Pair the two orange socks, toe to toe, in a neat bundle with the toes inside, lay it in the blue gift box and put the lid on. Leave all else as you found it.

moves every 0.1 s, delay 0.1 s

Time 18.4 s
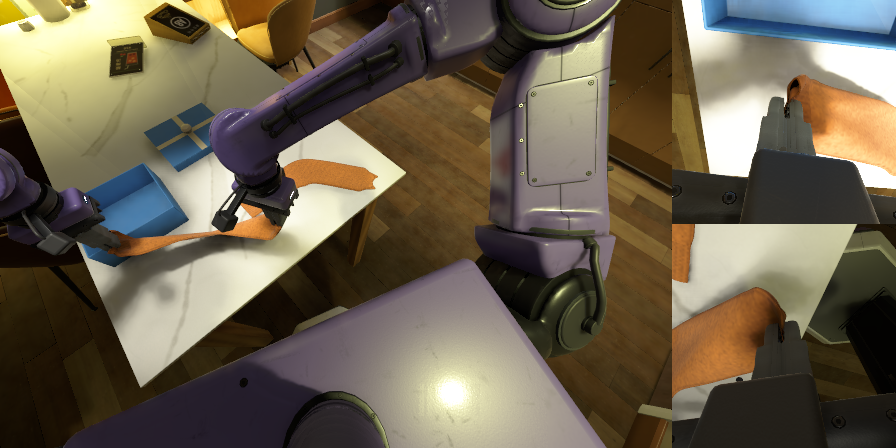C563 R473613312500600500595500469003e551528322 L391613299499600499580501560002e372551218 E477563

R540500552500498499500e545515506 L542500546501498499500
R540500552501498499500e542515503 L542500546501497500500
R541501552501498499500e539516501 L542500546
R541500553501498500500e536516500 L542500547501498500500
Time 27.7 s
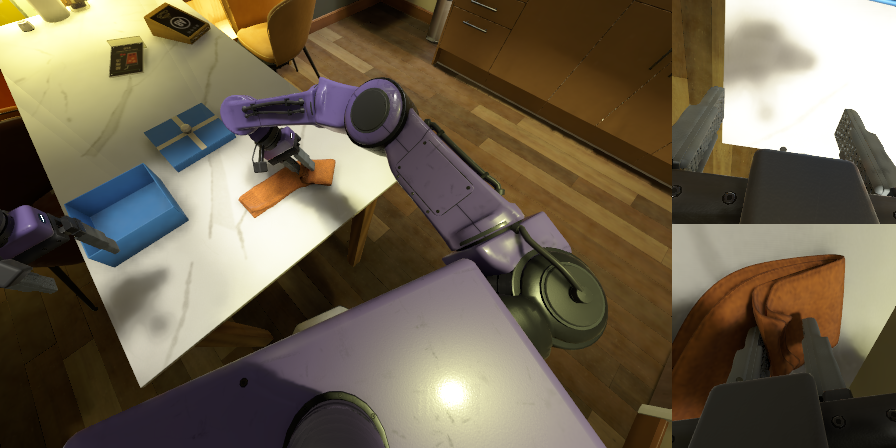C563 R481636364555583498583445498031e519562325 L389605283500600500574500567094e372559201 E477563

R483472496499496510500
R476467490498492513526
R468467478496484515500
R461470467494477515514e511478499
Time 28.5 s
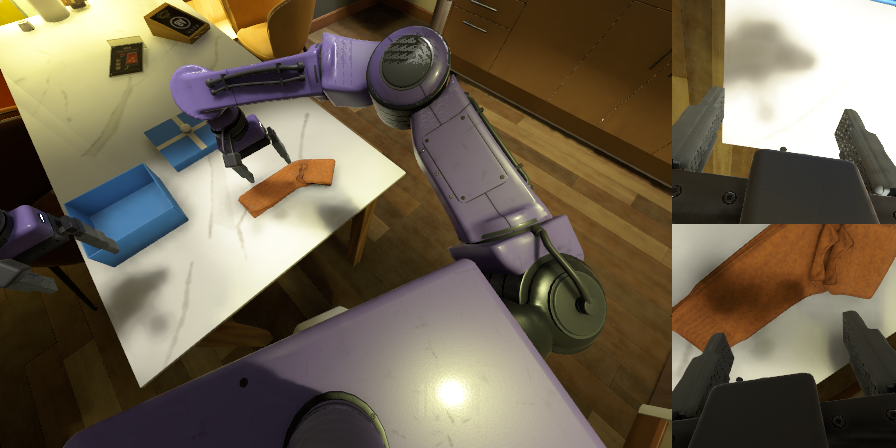C563 R458619347526596506588474540093e524548324 L389605283500600500574500567094e372559201 E477563

R466504468498476511500e497508501
R476504477498483508500
R487503488499491505500
R495501495
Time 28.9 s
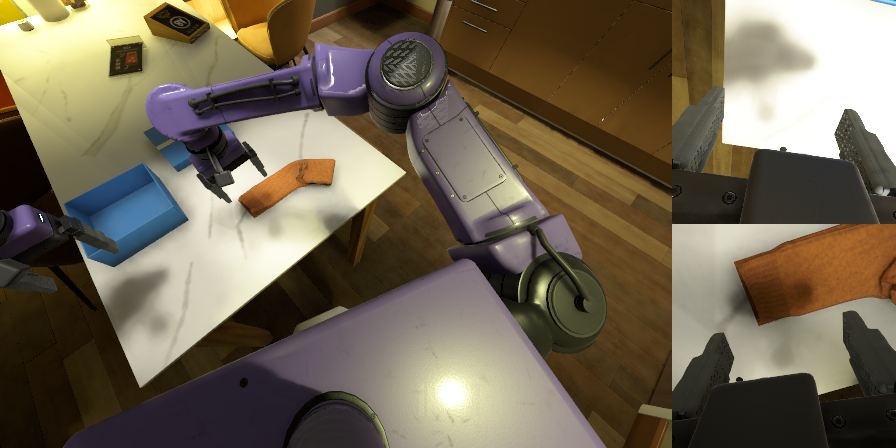C563 R446619336511599509576486564093e523550324 L389604283500600500574500567094e372559201 E477563

hold
R501500500500500500500
R500500500
R500502500500500500492
R499510502
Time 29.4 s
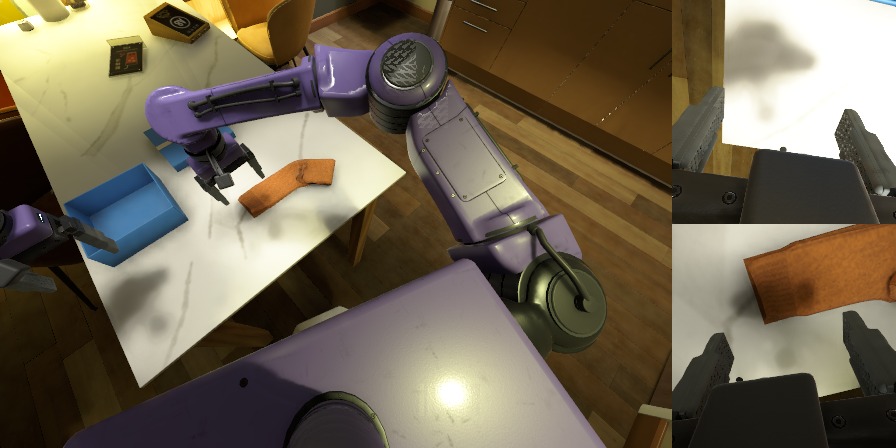C563 R445619336509599509575487565093e523550325 L389604283500600500574500567094e372559201 E477563

R499521504500500500483
R498534506500500499500e493520502
R497542506500500499496e491526502
R497540505
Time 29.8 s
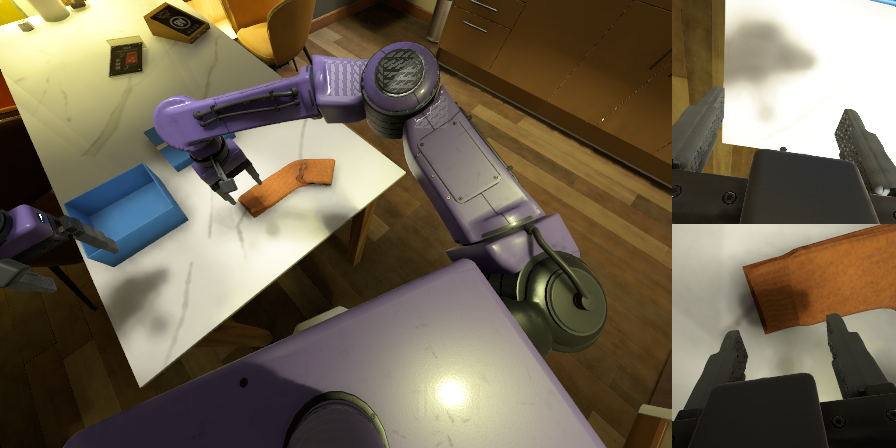C563 R445628337510599509575487565064e520556325 L389604283500600500574500567094e372559201 E477563

R498533504
R499524502
R500518500
R500510500
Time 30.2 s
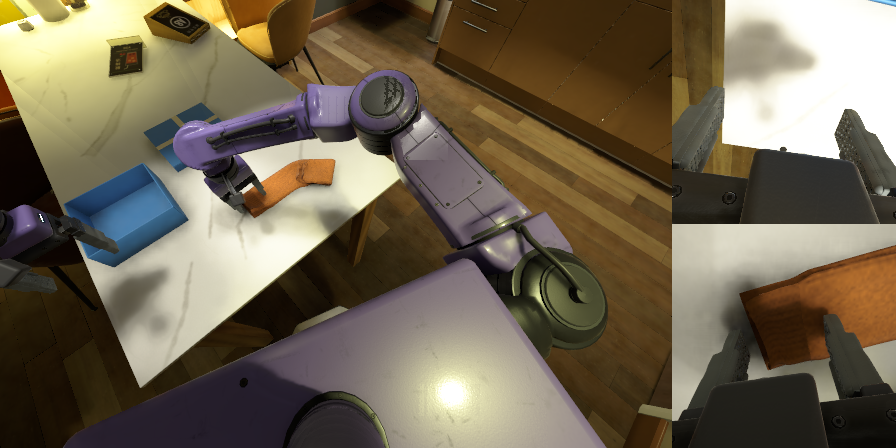C563 R444639338511599508575487565064e519561325 L389605283500600500574500567094e372559201 E477563

hold
hold
hold
R503503502500500499478
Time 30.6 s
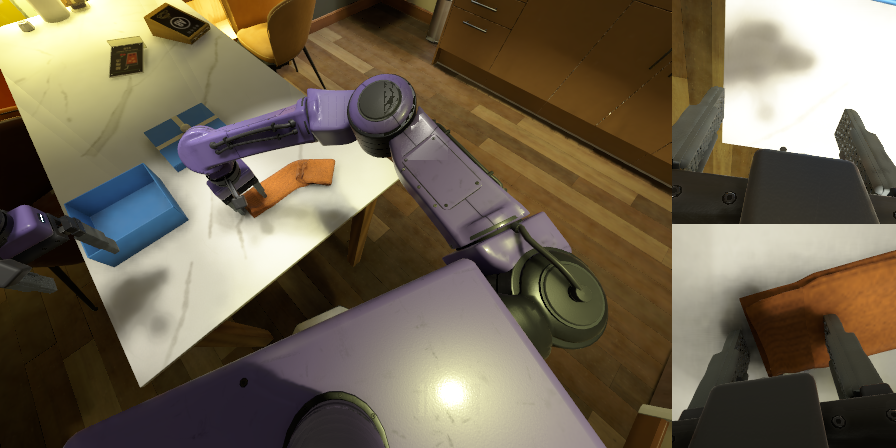C563 R444641339510599508575487565064e519562325 L389604283500600500574500567094e371559202 E477563

R505504504500500499460
R507503505501500499461
R506502505500500500490
R505501504500500500490
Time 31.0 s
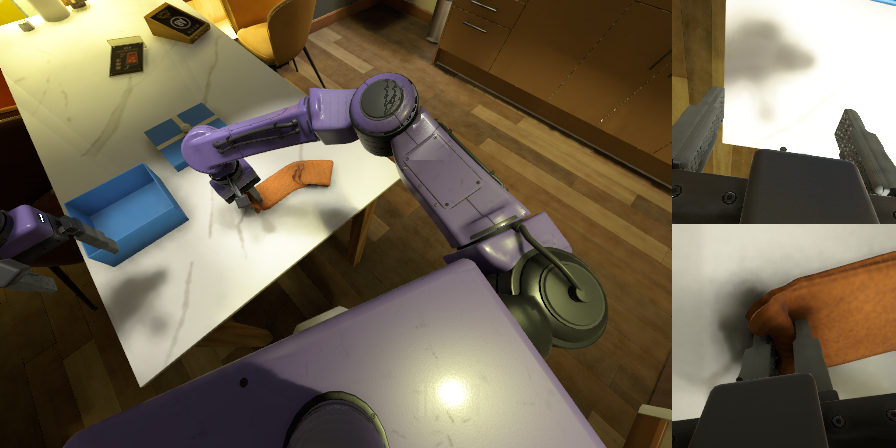C563 R446641340510599509575487565018e520562326 L389605283500600500574500567094e372559201 E477563

R504501504500500500491
R503502503500500500495
R504500504e504502503
R508492507499501501500e511499506
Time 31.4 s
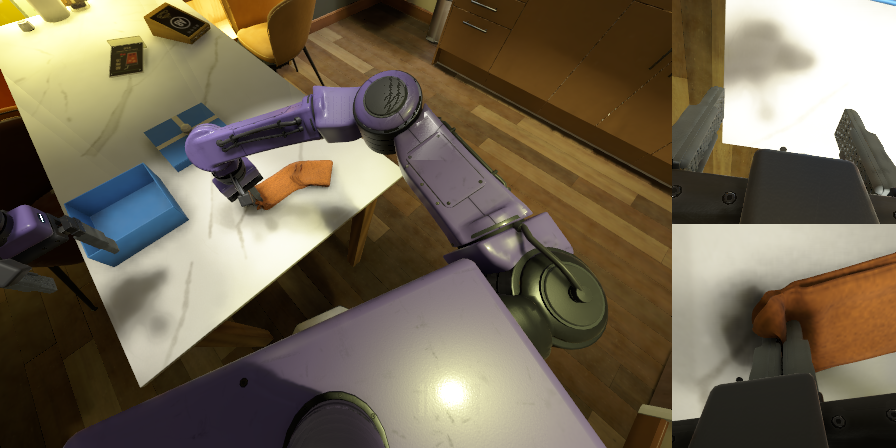C563 R447641341510599509575487565006e521562327 L389605283500600500574500567094e372559202 E477563

R512483511498502502500
R516472515497502504500
R519466517496502505500
R523465520495504507500
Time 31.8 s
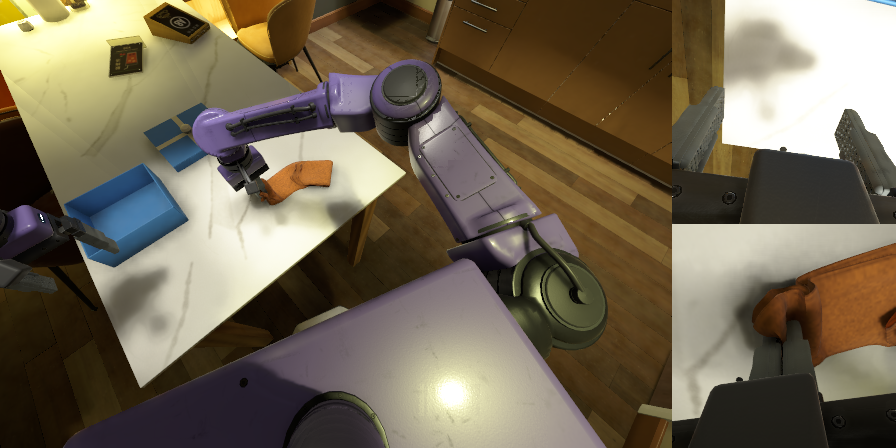C563 R452633346506600506577492564006e530558330 L389605283500600500574500567094e372559201 E477563

R526468523494505509500e543492512
R528472526492507512500
R531478527491508513500
R533487525491508515500
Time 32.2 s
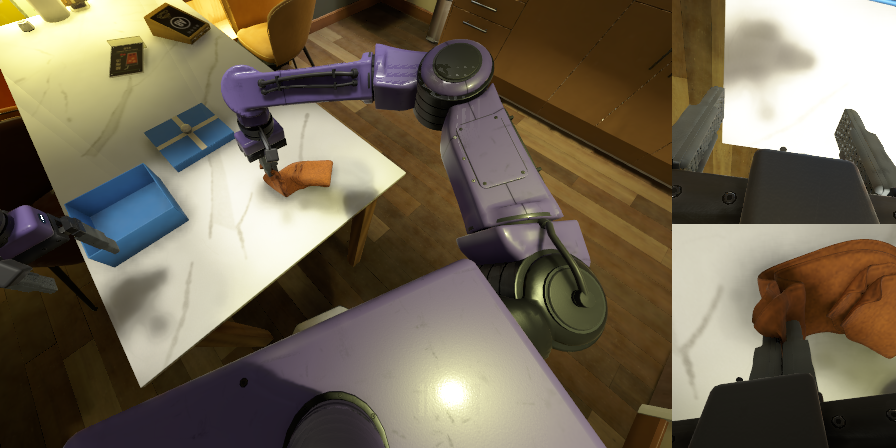C563 R461623353494600498581506559006e542556333 L389605283500600500574500567094e372559201 E477563

R534495522491509516500e555515505
R534504519490509517500
R534510518490509516500
R532515515490508516500
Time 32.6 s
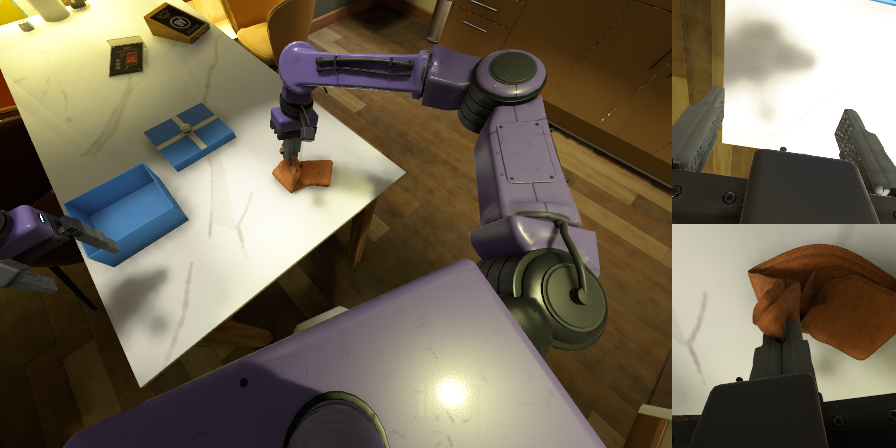C563 R475622362471595488583531546005e567561334 L389604283500600500574500567094e372559201 E477563

R528518513491507514500
R522519510492506513500
R518520508493504511500
R514519506494503509500
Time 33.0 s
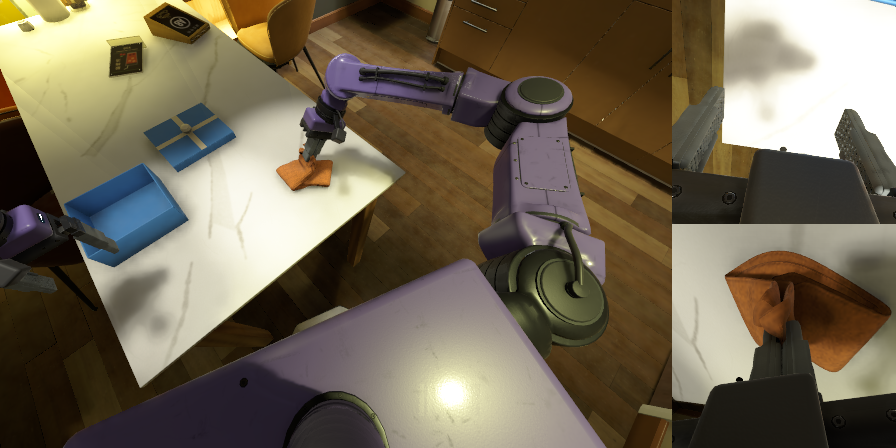C563 R483628366456588482580548536005e577567333 L389604283500600500574500567094e371559201 E477563

R512517505496503507500
R507511503497502504500
R503505501499501502500
hold
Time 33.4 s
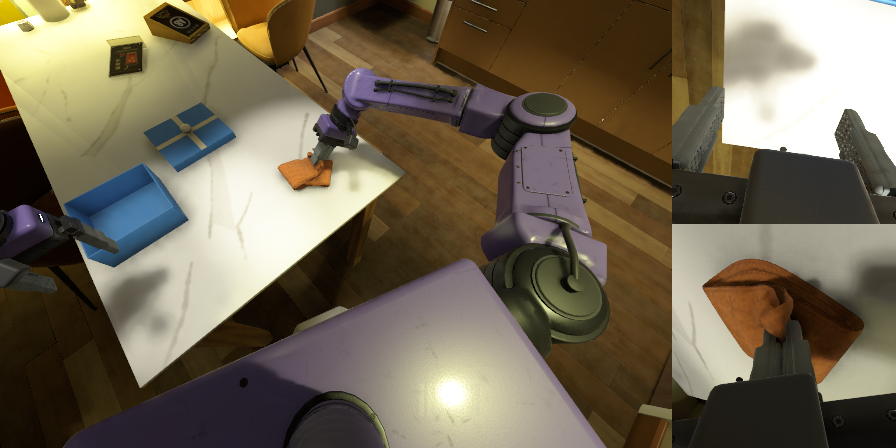C563 R487634367448583479577556531005e582572331 L389604283500600500574500567094e371559201 E477563

hold
R501499500500500500515
R502497500500500499528e503502498
R506488502501500497500
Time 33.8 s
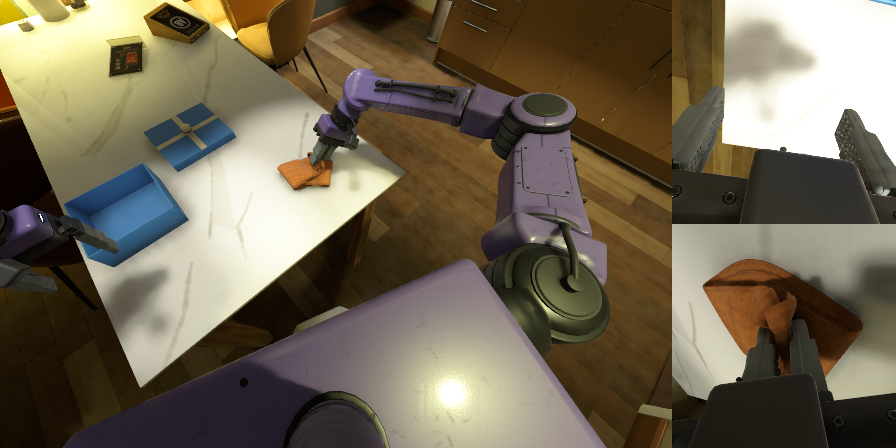C563 R487633367448583479577556531033e583573331 L389605283500600500574500567094e372559201 E477563

R510479503503498494518
R511471504507491491500
R510470502510481489509
R505475500513472489500
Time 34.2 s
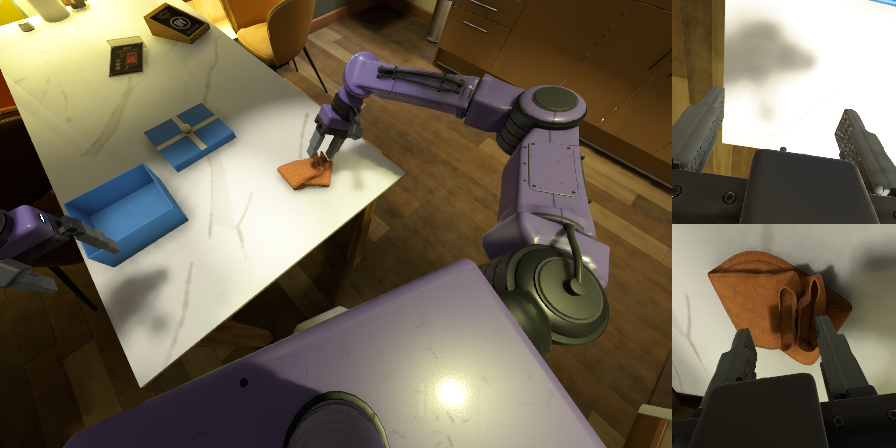C563 R491625368458589481578546543060e582567331 L389605283500600500574500567094e371559201 E477563

R501483498513466490509e479489506
R497489496513463491500e477492506
R496491497513463492509e477494506
R496490497513463493500e481494504
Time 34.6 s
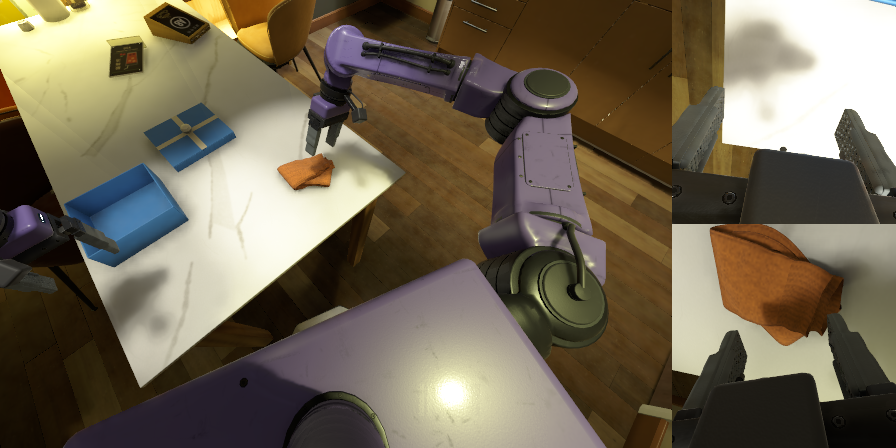C563 R490619367478596482554528579078e574563333 L389605283500600500574500567094e372559201 E477563

R497490497513463493509
R497490498513463493500
R496490498513463492507
R496491499512466493500e487497502
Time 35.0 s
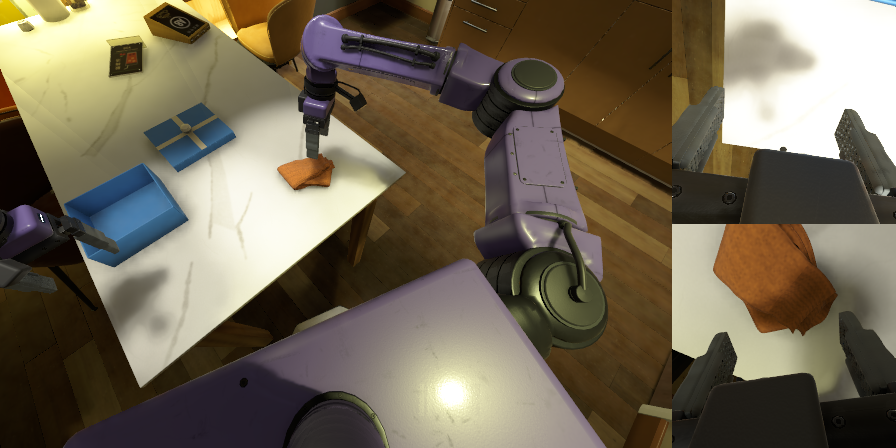C563 R489615367493599492513509599094e568561334 L389605283500600500574500567094e372559201 E477563

R497492499510471494500
R498495500506482496500
hold
hold
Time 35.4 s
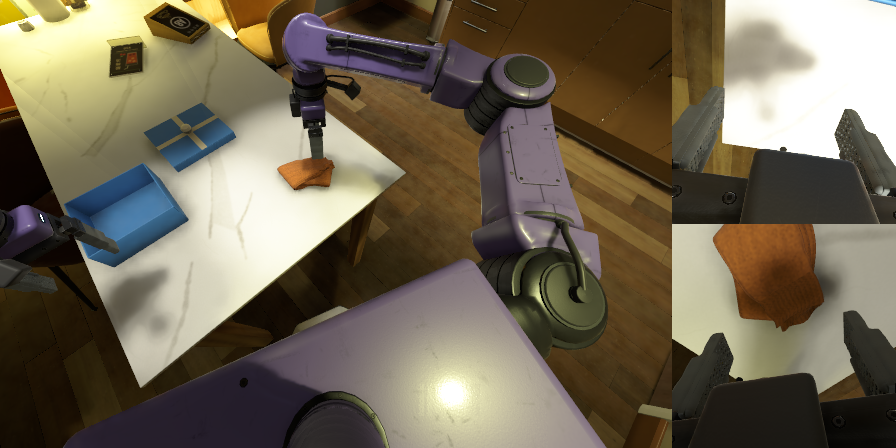C563 R488613367500600500486500599094e565560334 L389605283500600500574500567094e372559201 E477563

hold
R496512498
R490524496
R485537494
R482542494e486519503
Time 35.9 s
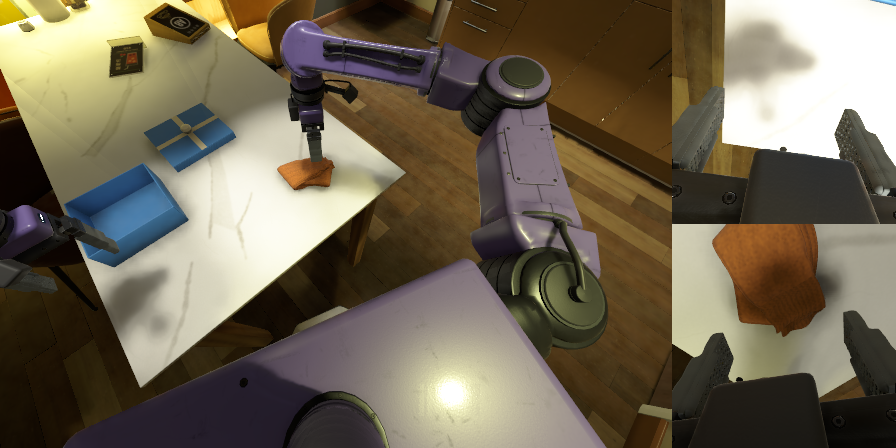C563 R487617366501600500486500599094e564562335 L389605283500600500574500567094e371559201 E477563

R485542494500501501500e488523503
R490537495
R495530498
R498526499
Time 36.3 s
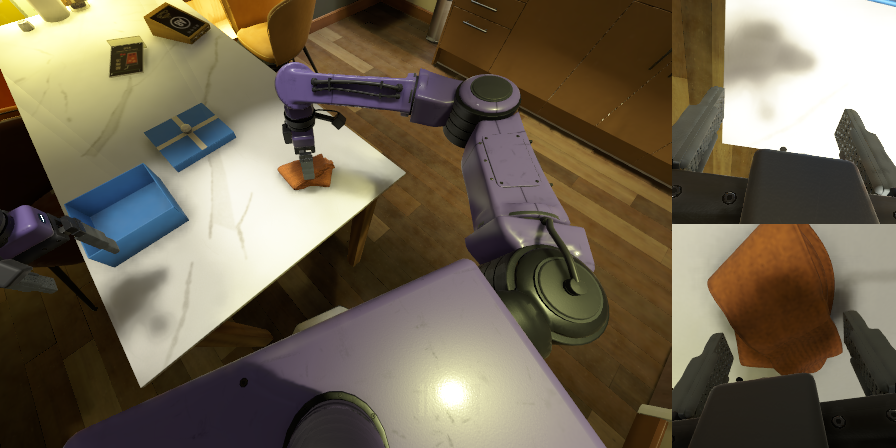C563 R481632364500600499487501599094e560569336 L389605283500600500574500567094e372559201 E477563

R500523500501500500500
R500519500
R500513500
hold
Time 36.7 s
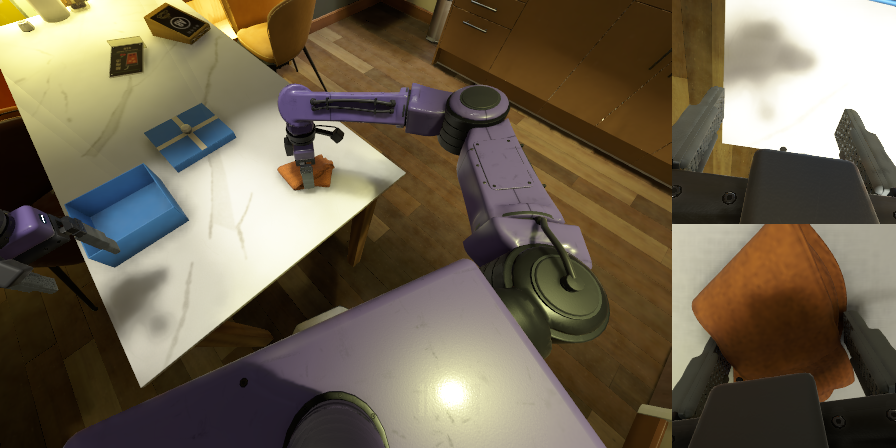C563 R481641364500600500487500599094e559573336 L389605283500600500574500567094e372559201 E477563

hold
hold
R501503500500500500490
R501502500501500500490
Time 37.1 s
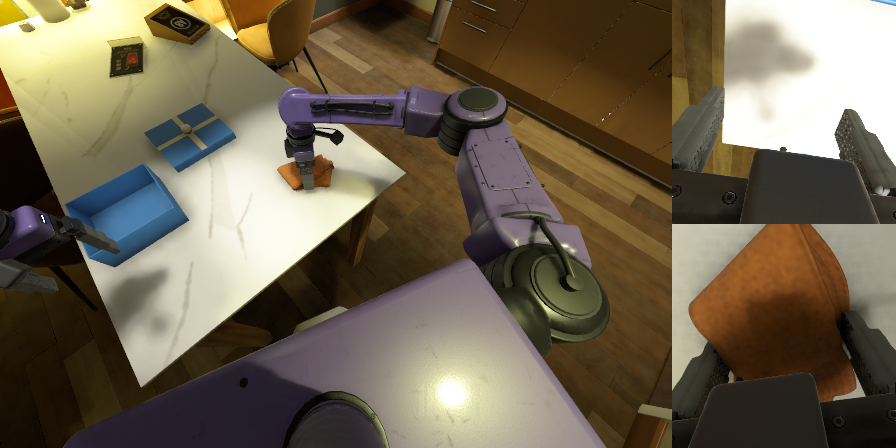C563 R481642364500600500487500599094e558573336 L389605283500600500574500567094e372559202 E477563

R501502501501500500490
R500502501501500500490
R500502501501500500490
R500502501501500500490
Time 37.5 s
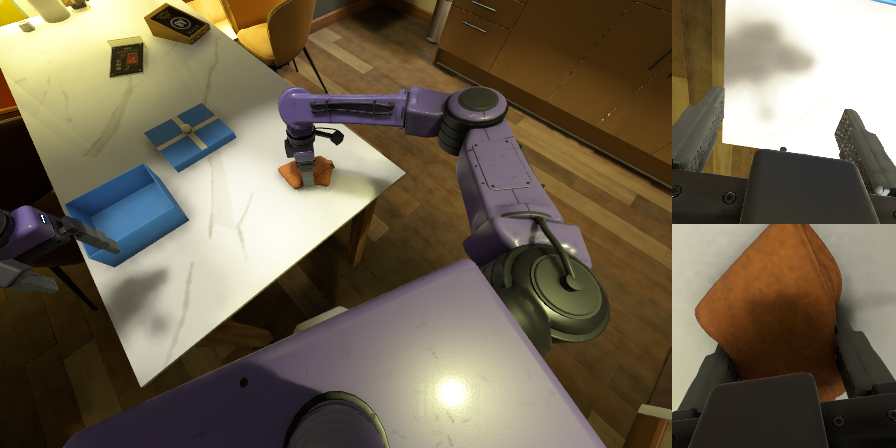C563 R481642364500600500487500599069e559573336 L389605283500600500574500567094e372560202 E477563

R500502501500500500490
R501502501500500500490
R501502500500500500490
R501502500501500500490
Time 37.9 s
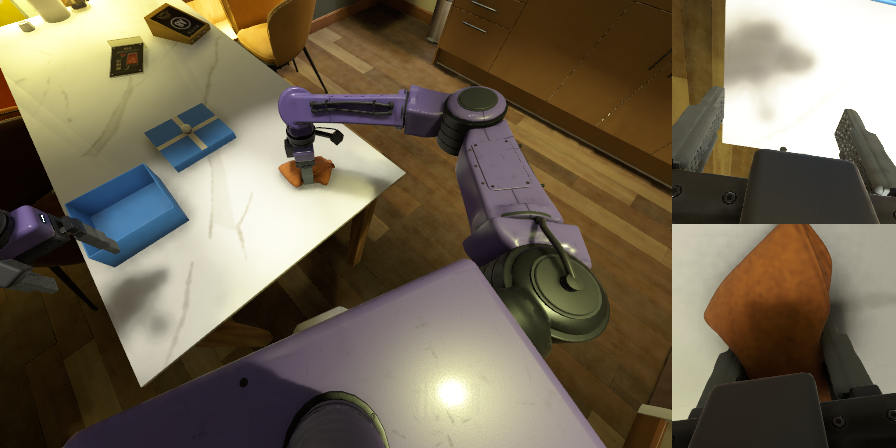C563 R481642364500600499487501599049e558573336 L389605283500600500574500567094e372559201 E477563

R500502500501500500490
R500502501501500500490
R500502501500500500490e503505499
R500502501500500500490
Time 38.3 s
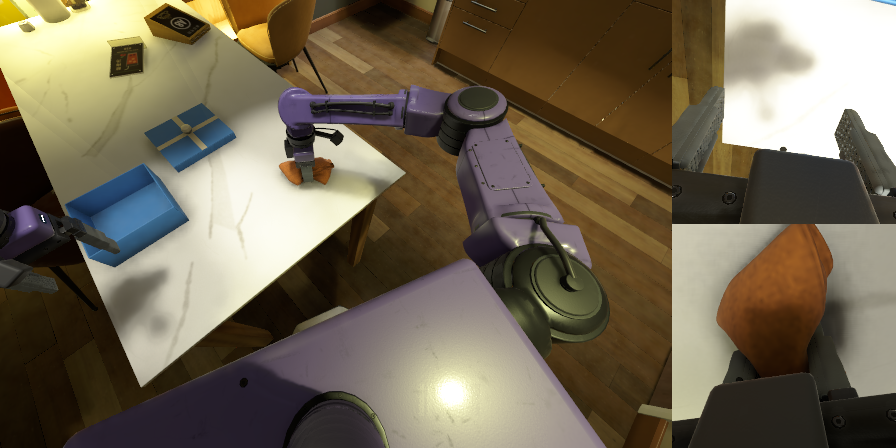C563 R481642364500600500487500599030e559573336 L389605283500600500574500567094e372559201 E477563

R501502500500500500490
R501502500500500500490
hold
hold
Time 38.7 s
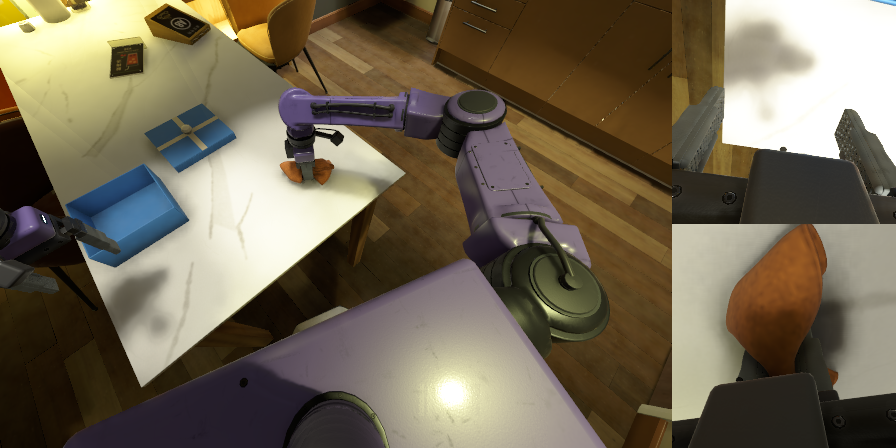C563 R481642364500600500487500599019e559574336 L389605283500600500574500567094e372560201 E477563

R500500500
R500488500
R500474500500500500508
R500457500
R501447500e503477499
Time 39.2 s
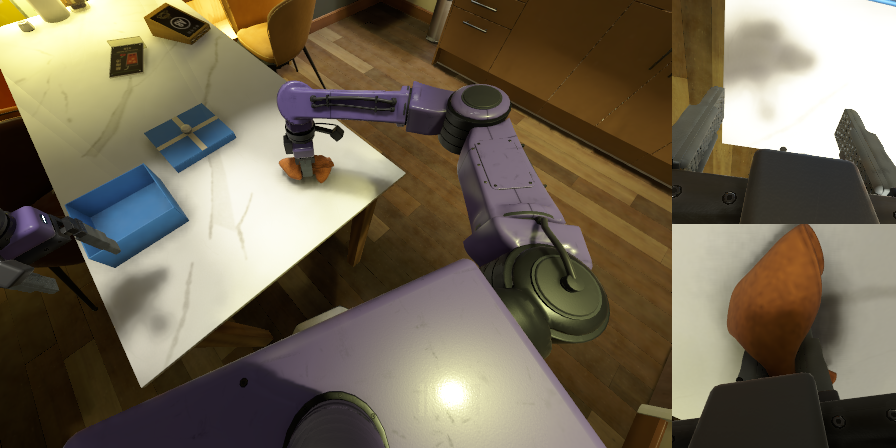C563 R481635364500600500487500599020e559570336 L389605283500600500574500567094e372560201 E477563

R503441501
R507442504
R519448510
R531458516e521484495
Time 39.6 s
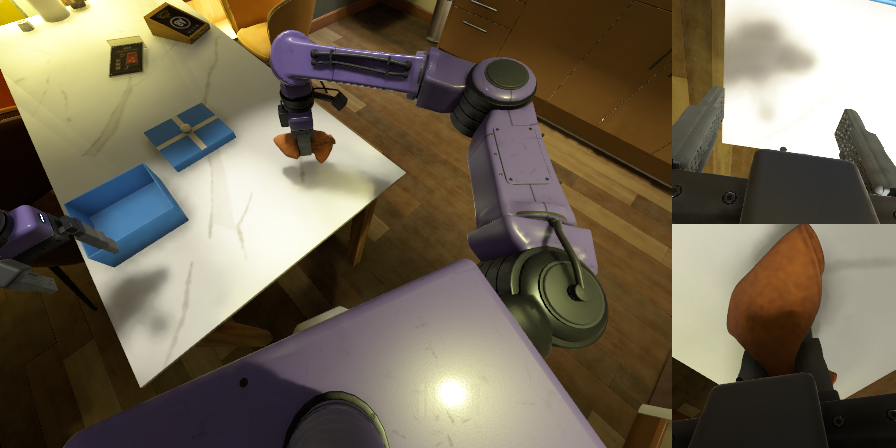C563 R483613365500600500487500599020e562560335 L389605283500600500574500567094e372559201 E477563

R535471518
R530482516
R518492510
R507497504
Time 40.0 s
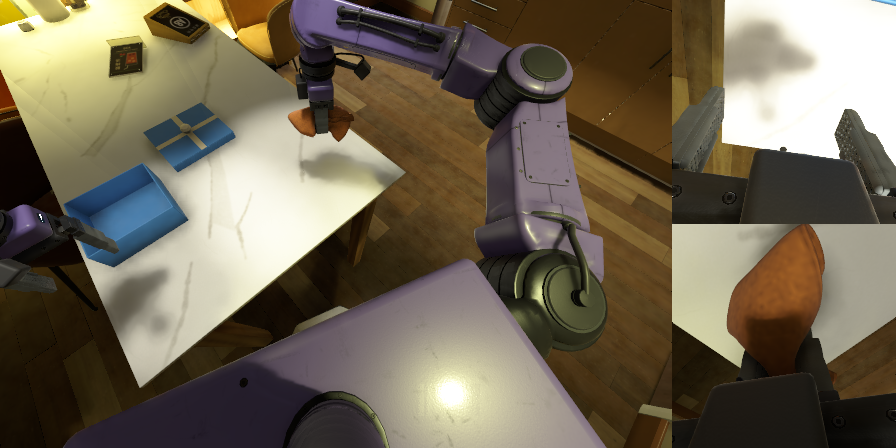C563 R494605371500600500487500599020e569557333 L389604283500600500574500567094e371559201 E477563

hold
hold
hold
hold
hold
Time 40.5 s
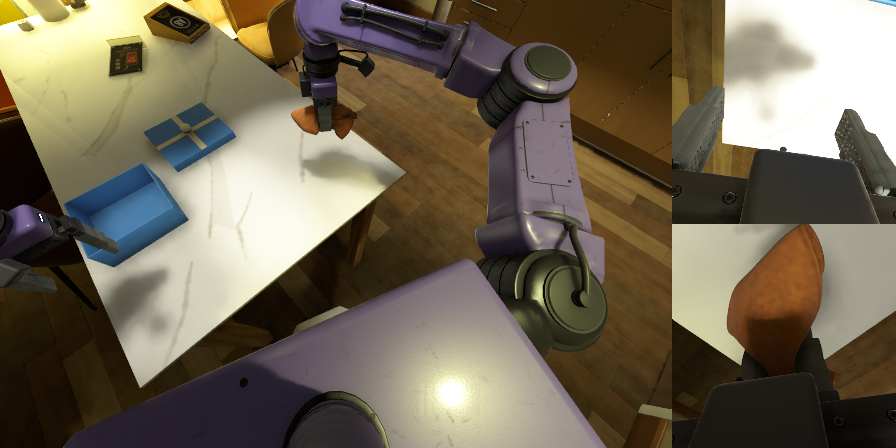C563 R495605371500600500487500599020e569557333 L389604283500600500574500567094e372559201 E477563

B500500501
B500500503
B501500506
B501500509
B501500511
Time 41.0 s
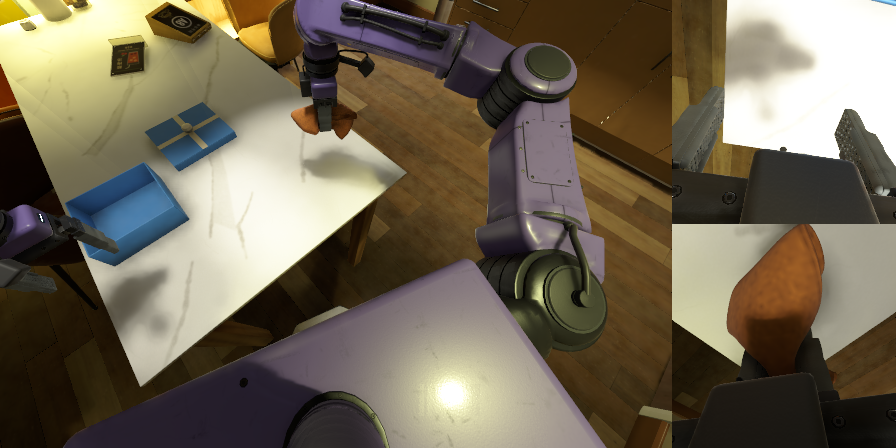C563 R494605371500600500487500599020e569557333 L389604283500600500574500567094e371559201 E477563

B501500513
B501500514
B501500516
B502500517
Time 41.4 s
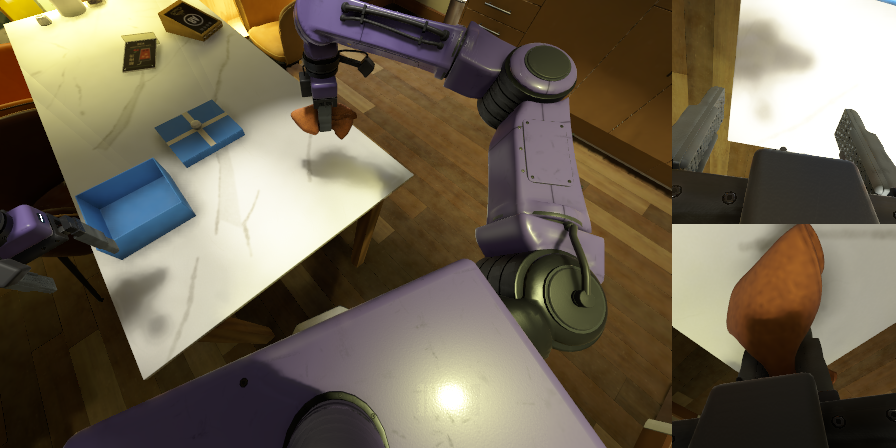C563 R495605371500600500487500599020e568557333 L389604283500600500574500567094e372559201 E477563

B502500518
B502500517
B501500518
B502500518
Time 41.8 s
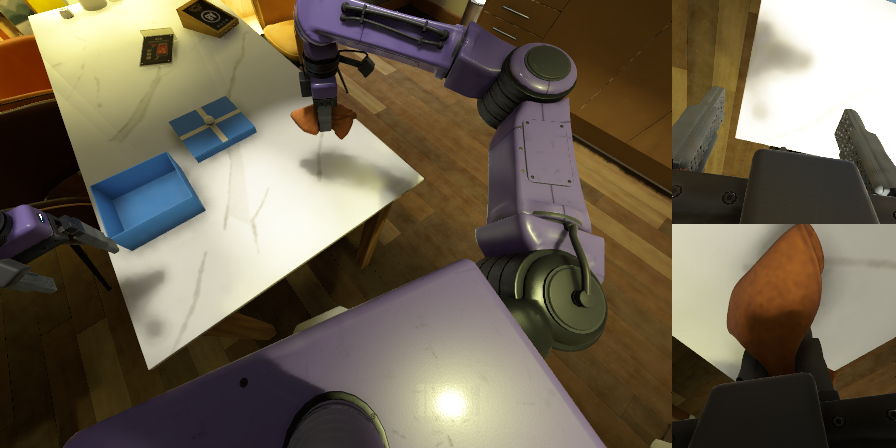C563 R495605371500600500487500599020e568557333 L389604283500600500574500567094e372559200 E477563

B502500517
B502500516
B501500515
B501500513
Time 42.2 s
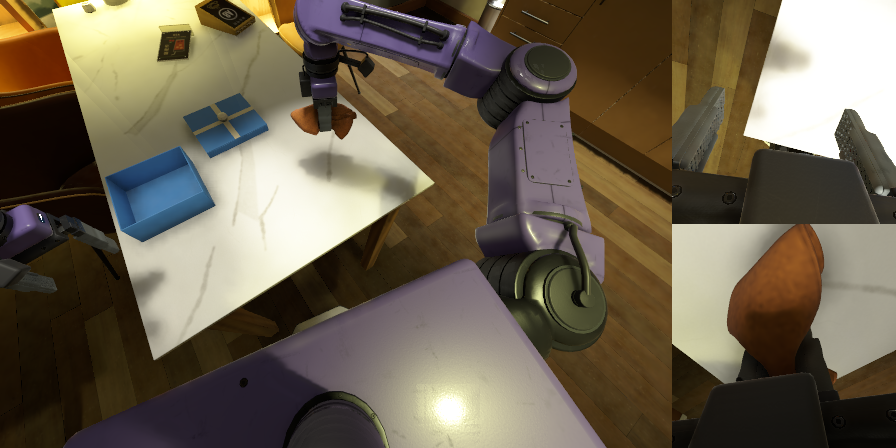C563 R495605371500600500487500599020e569557333 L389604283500600500574500567094e372559201 E477563

B501500511
B501500509
B500500507
B500500505
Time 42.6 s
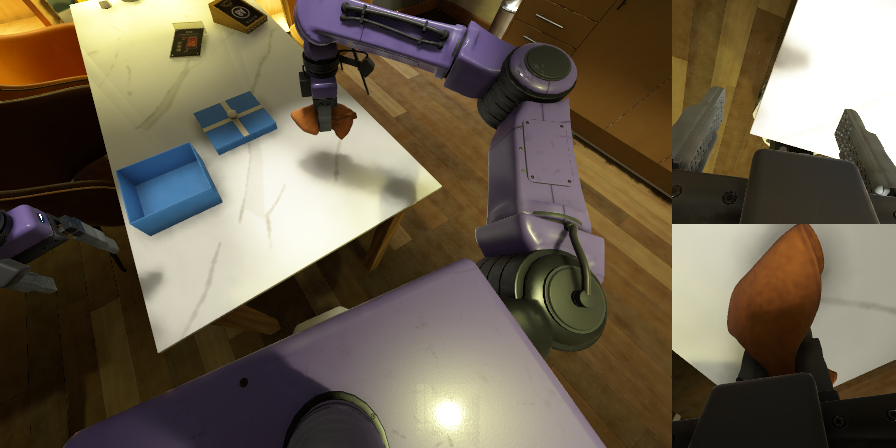C563 R495605371500600500487500599020e569557333 L389604283500600500574500567094e372559201 E477563

hold
B501500502
B500500503
B500500505
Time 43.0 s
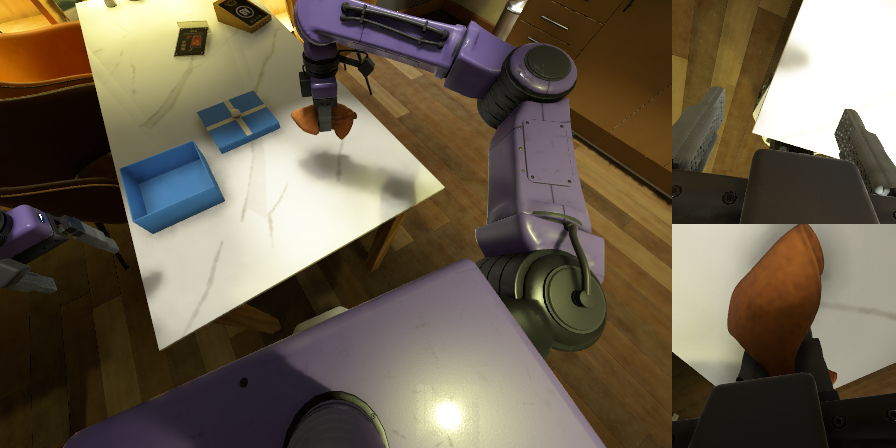C563 R494605371500600500487500599020e569557333 L389604283500600500574500567094e372559201 E477563

B501500508
B501500511
B501500513
B501500514
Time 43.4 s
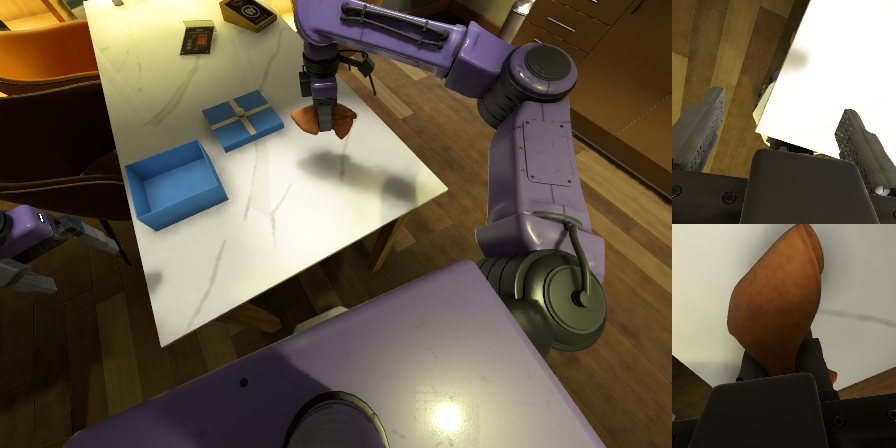C563 R494605371500600500487500599020e569557333 L389604283500600500574500567094e371559201 E477563

B502500515
B502500517
B502500518
B502500518
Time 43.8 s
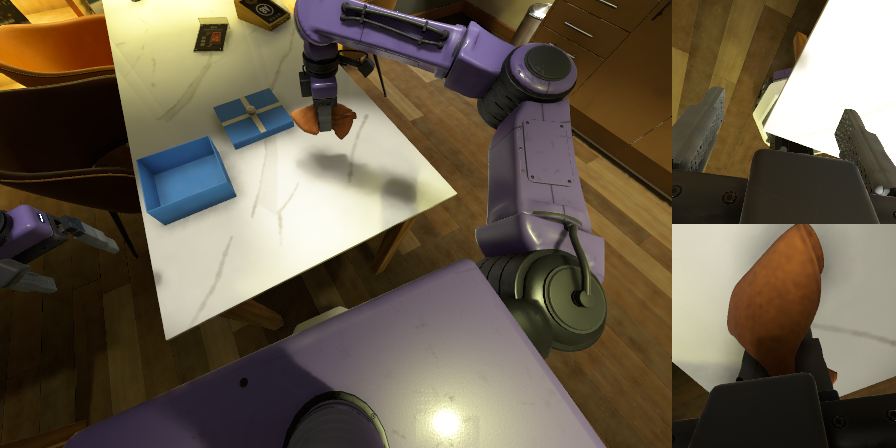C563 R494605371500600500487500599020e568557334 L389604283500600500574500567094e372559200 E477563

B501500518
B501500517
B501500516
B502500515
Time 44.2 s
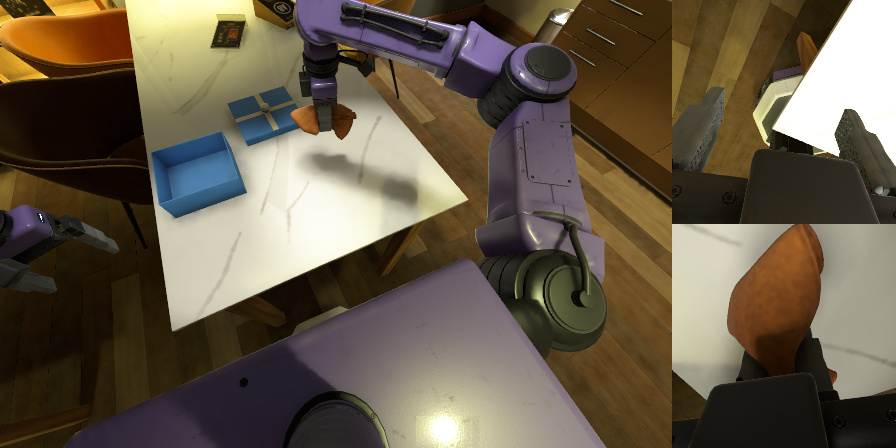C563 R495605371500600500487500599020e569557333 L389604283500600500574500567094e372559201 E477563

B502500513
B501500511
B500500509
B500500507
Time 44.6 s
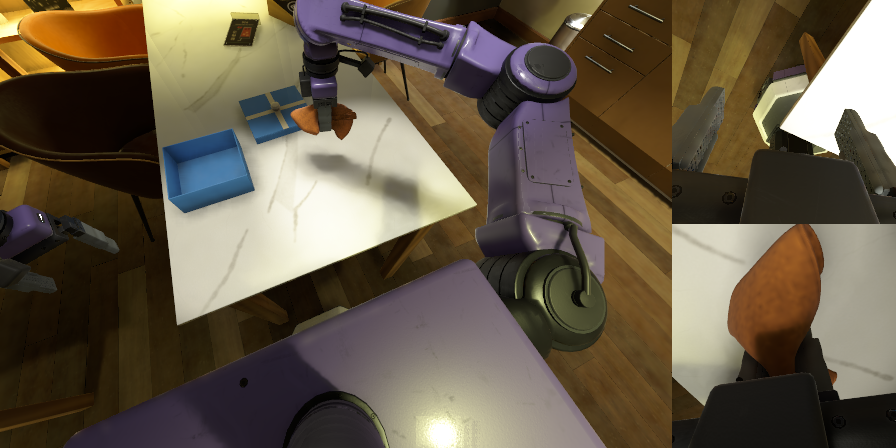C563 R495605371500600500487500599020e569557333 L389605283500600500574500567094e372559201 E477563

B501500504
hold
B500500502
B500500503
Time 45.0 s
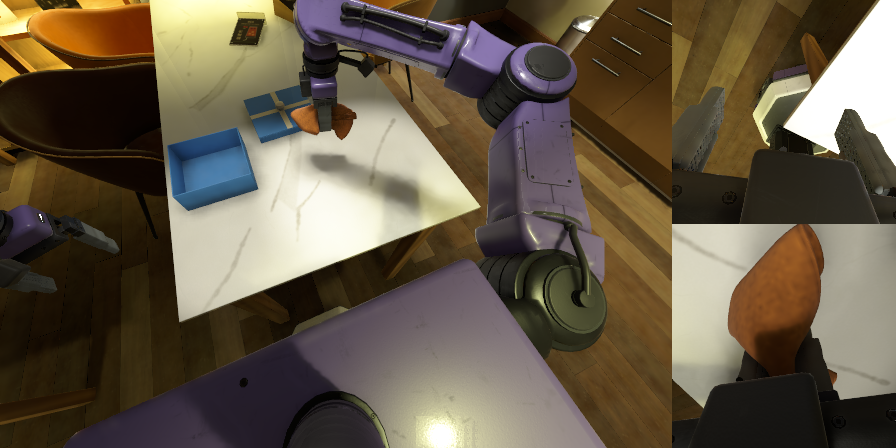C563 R495605371500600500487500599020e569557333 L389604283500600500574500567094e372559201 E477563

B501500506
B501500509
B501500512
B501500513
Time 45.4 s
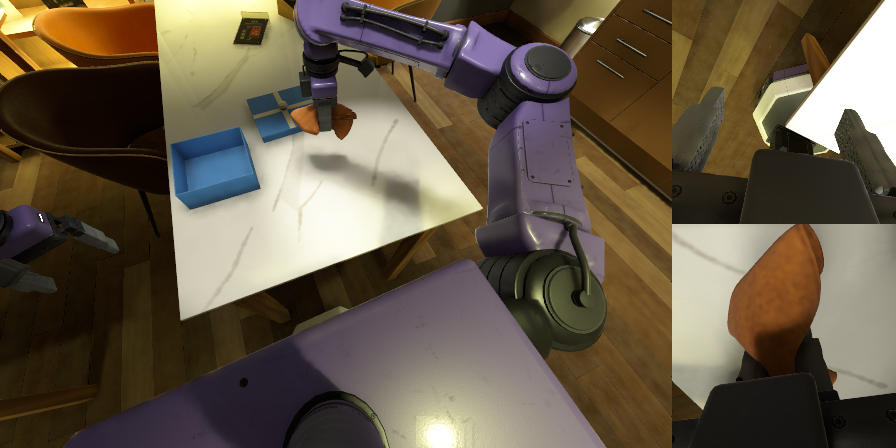C563 R495605371500600500487500599020e569557333 L389604283500600500574500567094e372559201 E477563

B501500514
B501500516
B502500517
B502500518
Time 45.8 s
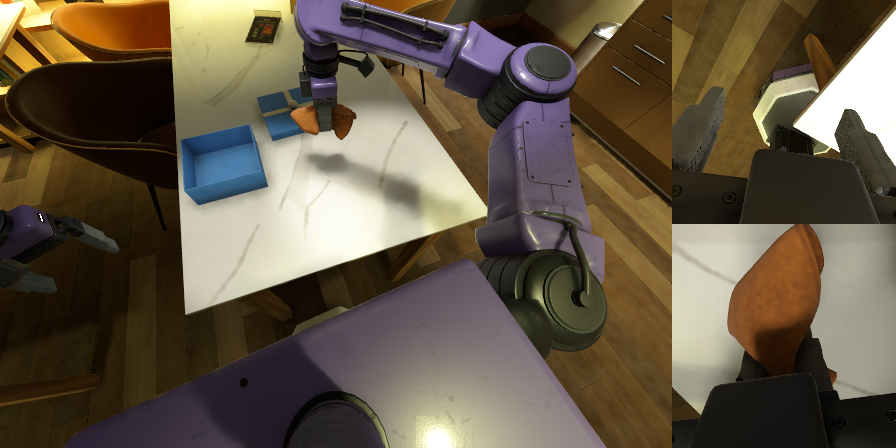C563 R494605371500600500487500599020e568557334 L389604283500600500574500567094e372559201 E477563

B502500518
B501500518
B501500517
B502500516
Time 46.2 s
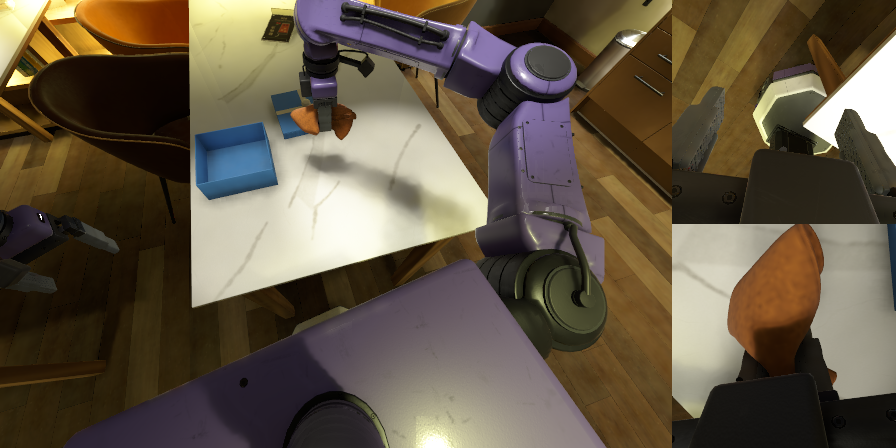C563 R495605371500600500487500599019e569557333 L389604283500600500574500567094e372559201 E477563

B502500515
B501500514
B501500512
B501500510
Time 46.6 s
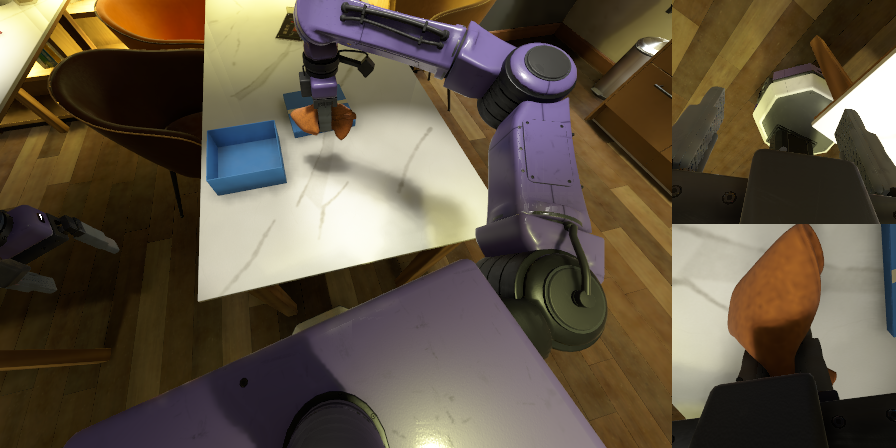C563 R495605371500600500487500599019e569557333 L389605283500600500574500567094e372559201 E477563

B501500508
B500500506
hold
hold
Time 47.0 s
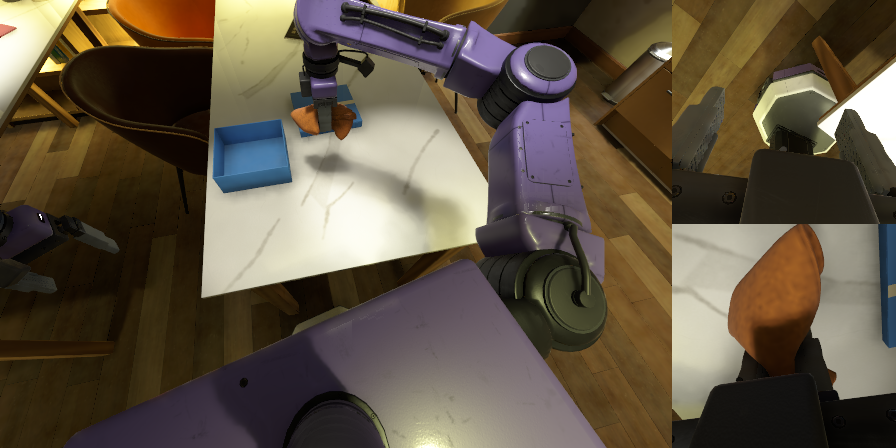C563 R495605371500600500487500599019e569557333 L389604283500600500574500567094e372559201 E477563

B501500502
B501500505
B501500508
B501500510
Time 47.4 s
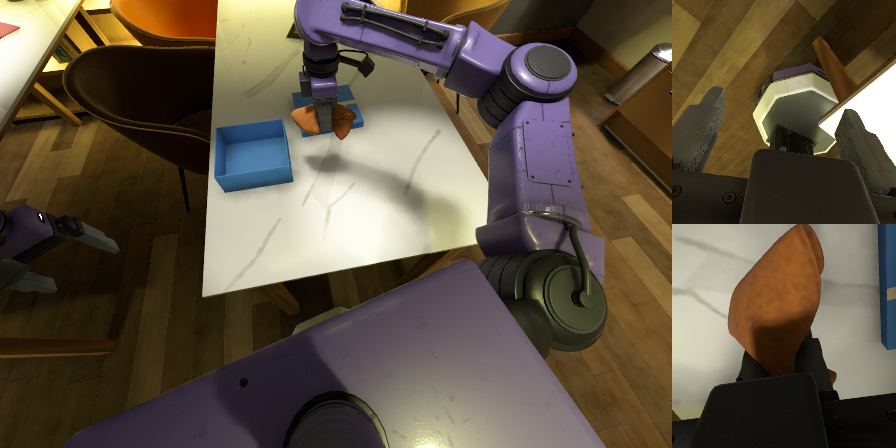C563 R495605371500600500487500599019e569557333 L389604283500600500574500567094e372559201 E477563

B501500512
B501500513
B501500515
B502500516
